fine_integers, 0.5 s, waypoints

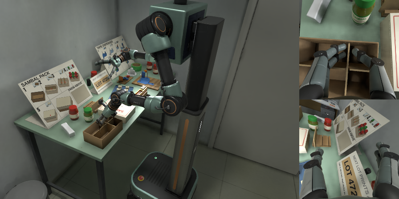R 609 -60 187, 32 88 -34, 89 -16 42, 126, tips 0 -75 146, 12 74 147, -12 74 147. L 335 284 61, 50 9 -86, 7 -100 -6, 14, tips 0 16 145, 12 -15 146, -12 -15 147. Base. Camera -348 1011 847, 39 -75 -54, -87 -49 6
60938,-5960,18675,-15169,-17039,-14820,12610,0,-7488,14559,1151,7362,14674,-1152,7362,14674,33544,28402,6139,-29594,-853,-7974,1411,0,1590,14549,1152,-1522,14639,-1151,-1540,14656,0,0,0

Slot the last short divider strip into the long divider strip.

60927,-5955,18668,-15165,-17043,-14830,12610,0,-7487,14559,1151,7360,14675,-1152,7360,14675,33904,28069,11084,-29678,-401,-8012,1518,0,1632,14546,1151,-1569,14633,-1152,-1586,14650,-2,3,1
